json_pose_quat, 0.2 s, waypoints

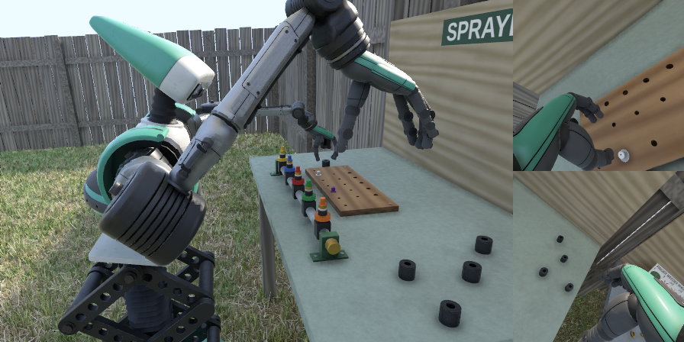R 452 -397 356, 1 0 -100, 100 0 1, 96, tips 15 -12 123, 21 106 124, 4 106 125, -13 107 122, -28 104 102. L 626 424 94, 1 -1 -100, -100 -10 -1, 51, tips 15 -14 125, 24 -80 126, 6 -80 125, -10 -40 66, -21 -39 60. Base. Camera 217 -891 485, 9 95 -31, 99 -11 -5
{"right": {"position": [0.452, -0.397, 0.356], "rotation": [0.004, 0.707, 0.708, 0.001], "gripper": 0.096, "thumb": [0.015, -0.012, 0.123], "index": [0.021, 0.106, 0.124], "middle": [0.004, 0.106, 0.125], "ring": [-0.013, 0.107, 0.122], "little": [-0.028, 0.104, 0.102]}, "left": {"position": [0.626, 0.424, 0.094], "rotation": [0.000, -0.740, 0.673, -0.009], "gripper": 0.051, "thumb": [0.015, -0.014, 0.125], "index": [0.024, -0.080, 0.126], "middle": [0.006, -0.080, 0.125], "ring": [-0.010, -0.040, 0.066], "little": [-0.021, -0.039, 0.060]}, "base": [0.000, 0.000, 0.000]}

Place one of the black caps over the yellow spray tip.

{"right": {"position": [0.452, -0.398, 0.356]}, "left": {"position": [0.642, 0.476, 0.084], "rotation": [0.000, -0.774, 0.633, -0.006], "middle": [0.007, -0.080, 0.125], "ring": [-0.010, -0.040, 0.065], "little": [-0.021, -0.040, 0.060]}}
